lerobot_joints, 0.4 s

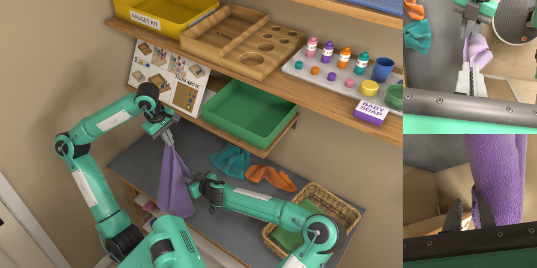R joints 133 12 -104 117 -112 19 68, 410 218 286, 24 85 -47, -96 27 0, 25. L joints 163 49 -107 96 -37 110 139, 369 263 503, 14 -18 -97, -98 9 -16, 3. Torso joints 491. Base. Camera -182 -349 1362, 54 45 -71, 62 -79 -4
{"right_j1.pos": 133.3, "right_j2.pos": 11.8, "right_j3.pos": -103.5, "right_j4.pos": 117.1, "right_j5.pos": -111.7, "right_j6.pos": 19.2, "right_j7.pos": 67.5, "right_grip.pos": 23, "left_j1.pos": 163.1, "left_j2.pos": 49.4, "left_j3.pos": -107.2, "left_j4.pos": 95.6, "left_j5.pos": -37.0, "left_j6.pos": 109.7, "left_j7.pos": 139.5, "left_grip.pos": 3, "t1.pos": 490.6, "forward.pos": 0.0, "left.pos": 0.0, "turn_left.pos": 0.0}

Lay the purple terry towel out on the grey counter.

{"right_j1.pos": 133.5, "right_j2.pos": 12.0, "right_j3.pos": -103.6, "right_j4.pos": 117.3, "right_j5.pos": -111.3, "right_j6.pos": 19.1, "right_j7.pos": 67.3, "right_grip.pos": 0, "left_j1.pos": 163.1, "left_j2.pos": 49.4, "left_j3.pos": -107.2, "left_j4.pos": 95.6, "left_j5.pos": -37.0, "left_j6.pos": 109.7, "left_j7.pos": 139.5, "left_grip.pos": 0, "t1.pos": 490.7, "forward.pos": 0.0, "left.pos": 0.1, "turn_left.pos": 0.0}
